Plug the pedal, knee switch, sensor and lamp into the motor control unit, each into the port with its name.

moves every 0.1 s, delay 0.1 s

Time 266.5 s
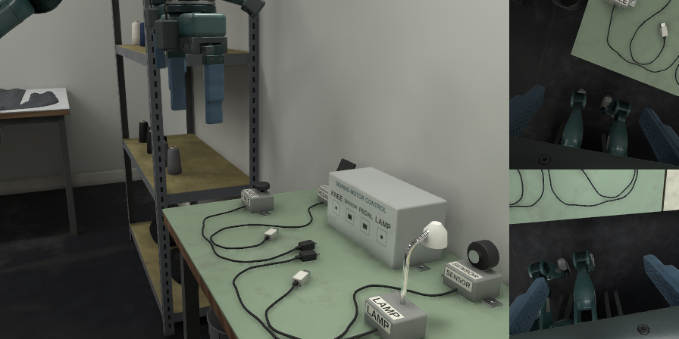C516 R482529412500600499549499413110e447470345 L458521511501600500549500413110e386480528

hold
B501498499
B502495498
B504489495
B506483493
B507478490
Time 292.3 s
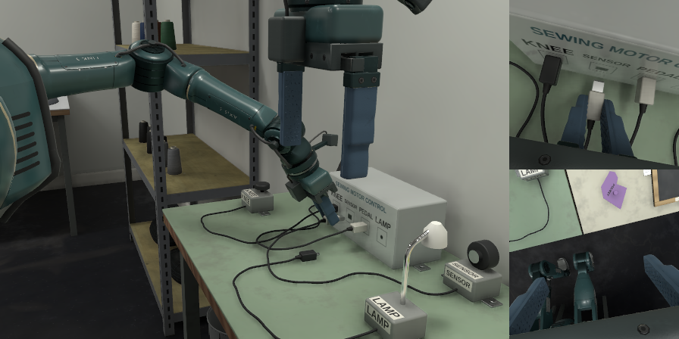C516 R517529356500600499535499406110e472469295 L542594478547586518536500407016e451518492

L508500502
L508499503500500499500
L507499503
L507500503
L508499503501500499500
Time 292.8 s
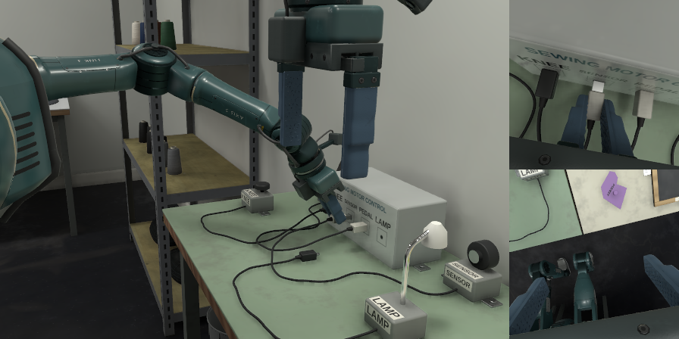C516 R517529356500600499535499406110e472469295 L546594480548586518536499407016e453520490

L508499504
L509499504501500498500
L509498505501500497500
L508498504
hold
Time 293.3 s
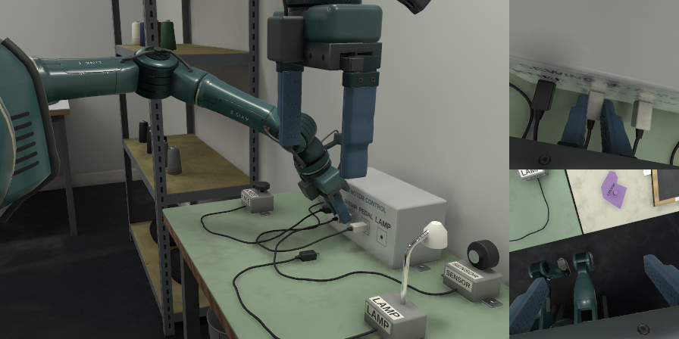C516 R516529356500600499535499406110e472469295 L549594481548586518535500406016e454521488

hold
L502499501500500499500
L499499500500500500500
L498499499500500501500
hold
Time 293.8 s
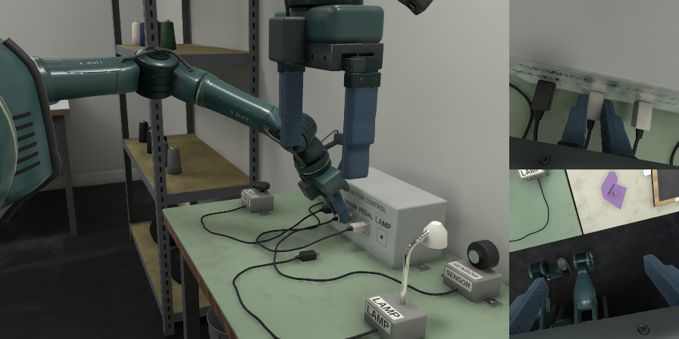C516 R517529356500600499535499406110e472469295 L549594481548586518535500406016e454521488

hold
L500499500
hold
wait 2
L499500500500500500518
hold
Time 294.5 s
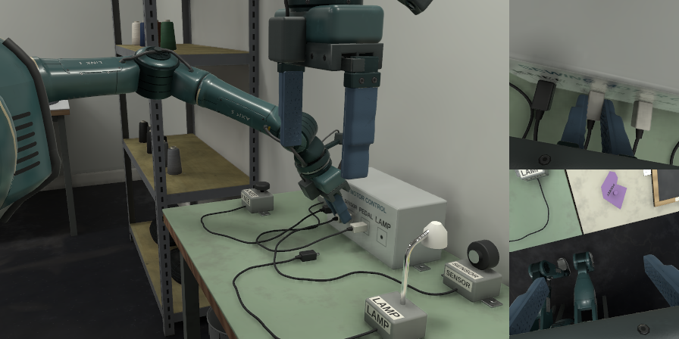C516 R517529356500600499535499406110e472469295 L549594481548586518535500406016e454521488

hold
hold
L500499500
L496491498
L490482495500500500494
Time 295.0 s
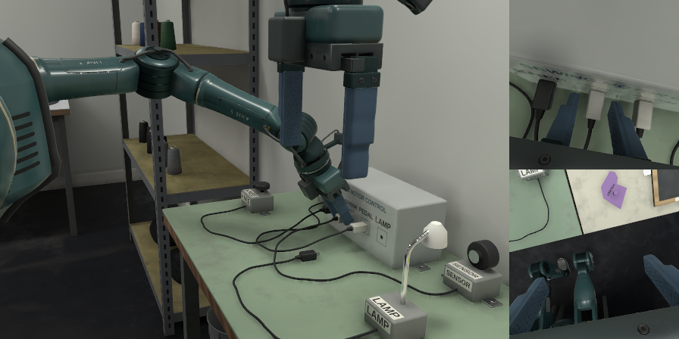C516 R517529356500600499535499406110e472469295 L549593481548586518535500406034e454521488

L479481486
L469487475500502500500
L464493468500503500500
L461498465500503500500
L462504465500503500500
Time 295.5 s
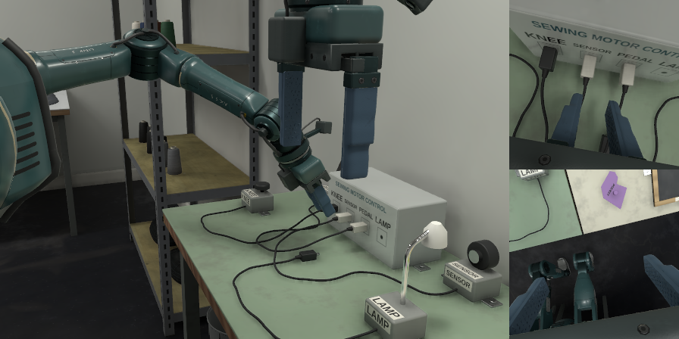C516 R517529356500600499535499406110e472470295 L536586471548586517533500406028e448512495

L466509467499503500500
L477514477499503500500
L488518488
L496513496
L499506499
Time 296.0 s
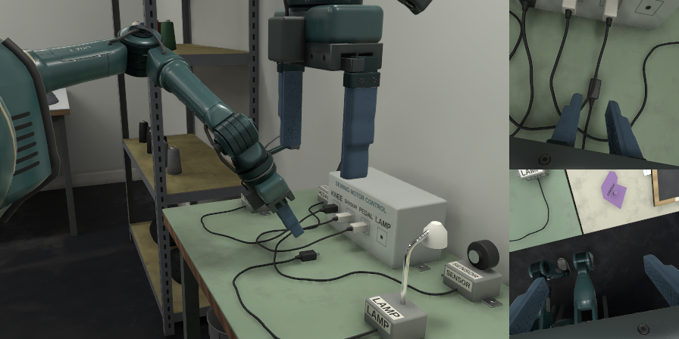C516 R517529356500600499535499406110e472469295 L522591457550586514529500404028e446512497

hold
hold
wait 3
L501500500
hold
hold
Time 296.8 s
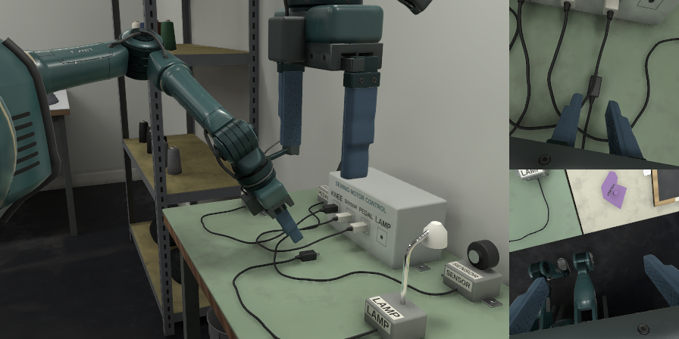C516 R517529356500600499535499406110e472469295 L522593457549586514529499404028e446513497

L508501495
L517503491
L523506488
L524510488
L518515494501500500500
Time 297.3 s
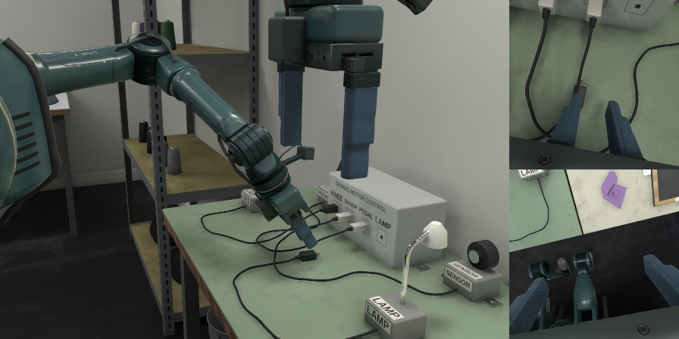C516 R517529356500600499535499406110e472469295 L529595453549586514529499404028e451515492

L509519502
L500513510
L495505515e494499508
L493500516e492495510
L493501513
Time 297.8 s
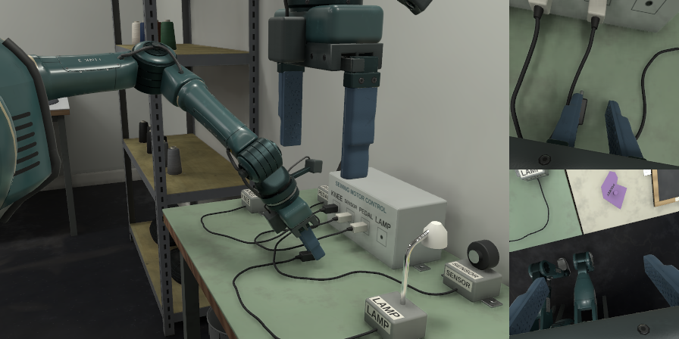C516 R517529356500600499535499406110e472470295 L531601457549586515529500404028e452518490

L493507507
L493512501
L496510499
hold
hold
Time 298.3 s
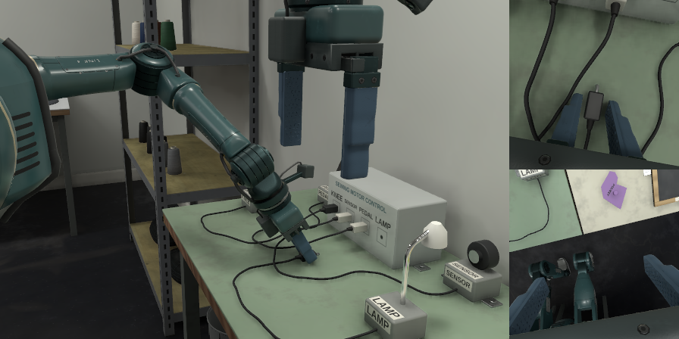C516 R517529356500600499535499406110e472470295 L529604459549586515529500404028e451520492

L499500500500500500472
hold
hold
hold
hold
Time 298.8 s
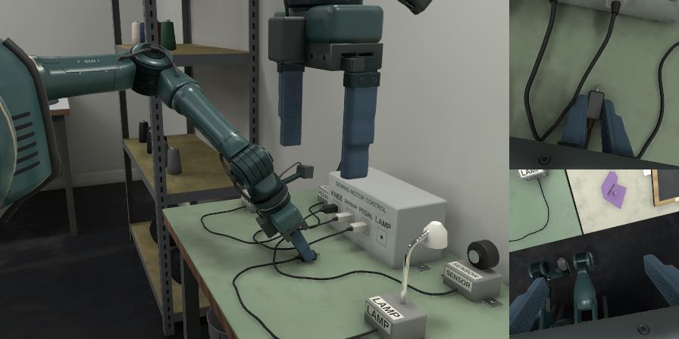C516 R517529356500600499535499406110e472470295 L528604459549586515529500404016e451520492

hold
L505493492
L511486484500499500500
L522479484500498500500
L532477489500497500500
L539481491500496500500
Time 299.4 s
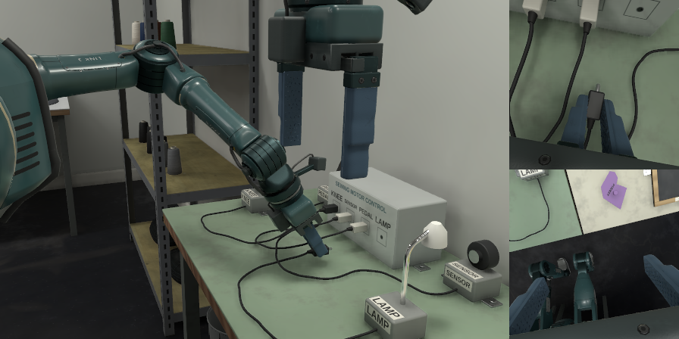C516 R517529356500600499535499406110e472469295 L535598454549586516531500405016e454518488

L540489493500496500500
L533495497500497499500
L523498502
L512499503
hold
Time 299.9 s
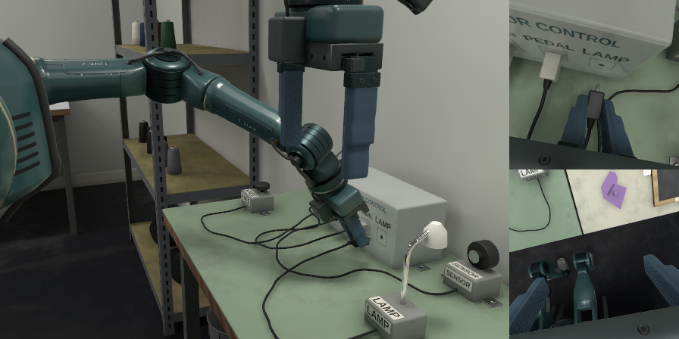C516 R517529356500600499535499406110e472469295 L552593452548586518536500407016e462521475

hold
hold
L503501502500499501500
L507501503
L508501503
L507500504
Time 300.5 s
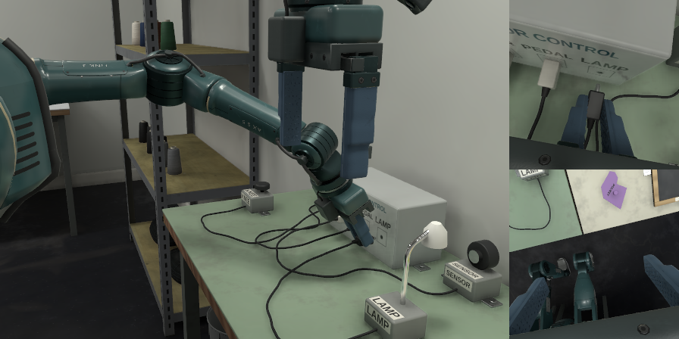C516 R517529356500600499535499406110e472469295 L554593453547586519536500407016e463523472

L507499503
L507500502
L507500503500500499500
L508499504
L509499504500500498500
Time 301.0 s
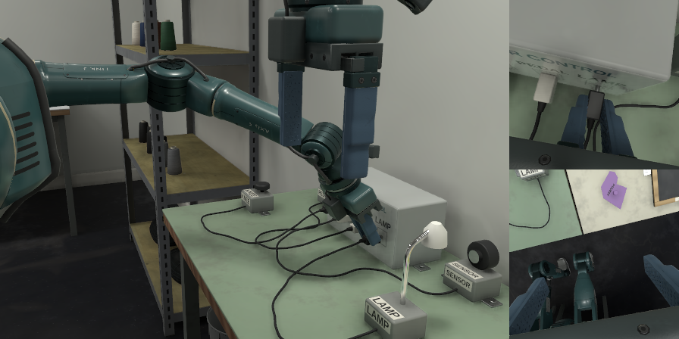C516 R517529356500600499535499406110e472469295 L557593455548586519536500407016e464525470

L510499505501500497500
hold
hold
hold
L502499501500500499500
L499499500500500500500
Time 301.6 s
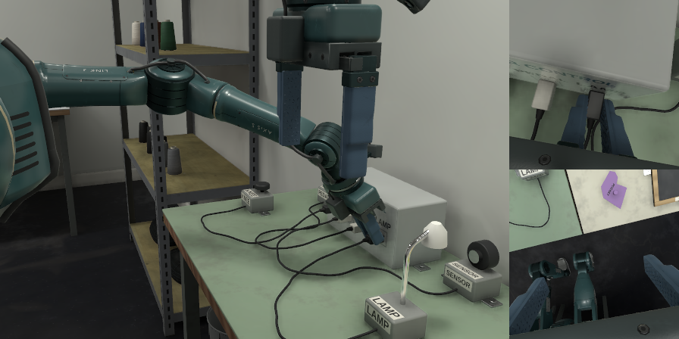C516 R516528356500600499535499406110e472469295 L559593455548586519536500407016e464526469

L499499499
hold
hold
L499500499500500501518
hold
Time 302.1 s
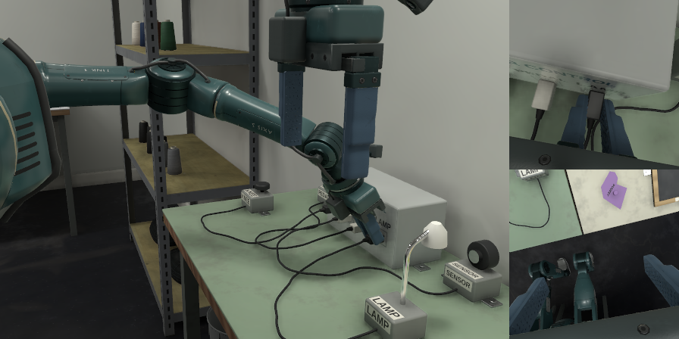C516 R517529356500600499535499406110e472469295 L559593455548586519536500407018e464525469

hold
hold
L497494500
L493484498
L484474497500500499540
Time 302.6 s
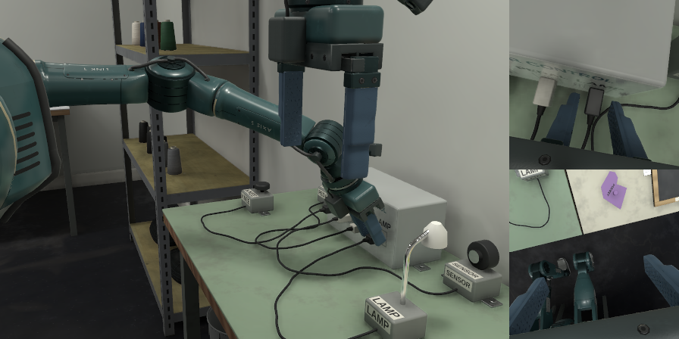C516 R517529356500600499535499406110e472469295 L558592455547586519536500407034e464525469

L471470496500500500540
L463469497499500500540
L460471498499500500540
L464476498500500501540
L474483498500500501540
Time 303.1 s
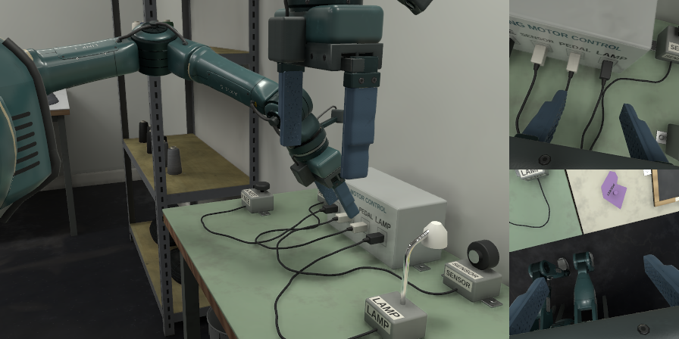C516 R517529356500600499535499406110e472470295 L541576453548586518536499407066e456510483

L484489499500500501539
hold
hold
hold
hold
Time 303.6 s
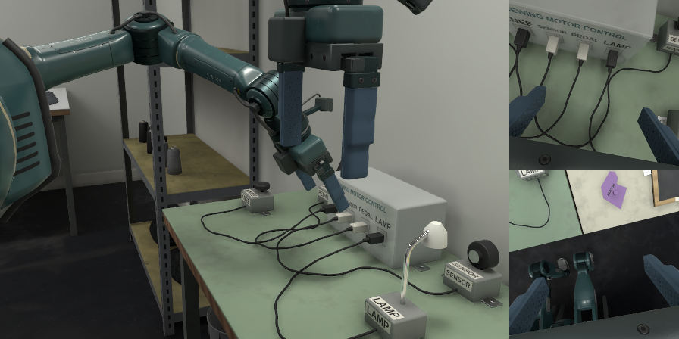C516 R517529356500600499535499406110e472470295 L535572453548586518536500407110e452505488

hold
hold
hold
hold
hold
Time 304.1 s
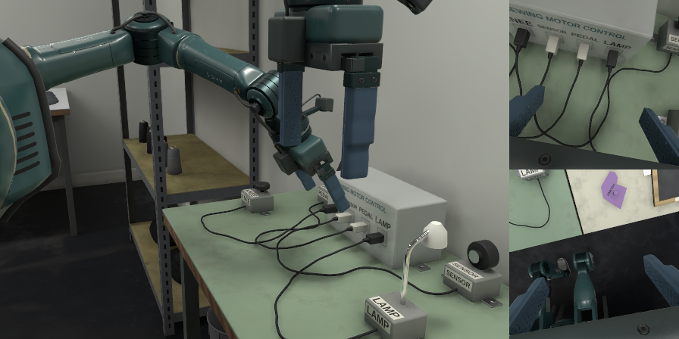C516 R517529356500600499535499406110e472469295 L535572453547586518536500407110e452505487

hold
hold
hold
hold
hold
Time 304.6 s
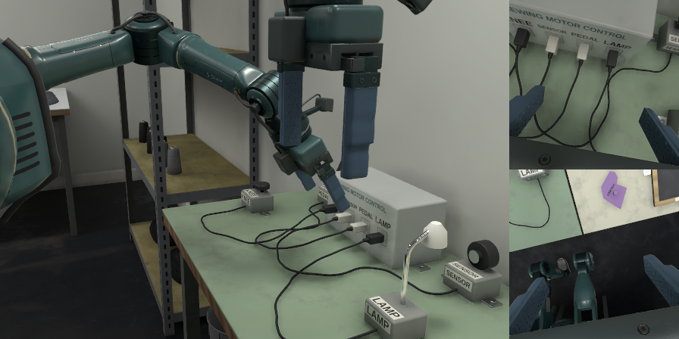C516 R517529356500600499535499406110e472469295 L535572453547586518536500407110e452505487

done
